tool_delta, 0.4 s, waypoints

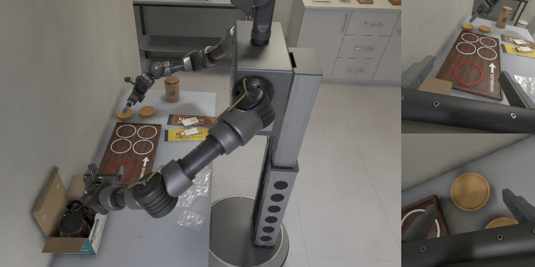R -386 1090 1422, -54 83 13, 24 0 97, 110. L -368 981 858, -8 33 94, 100 7 6, 110. Base. Camera 1175, 1 67 74, 100 -1 0

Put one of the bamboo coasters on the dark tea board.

R501503568499500501500 L499499500 B500500500
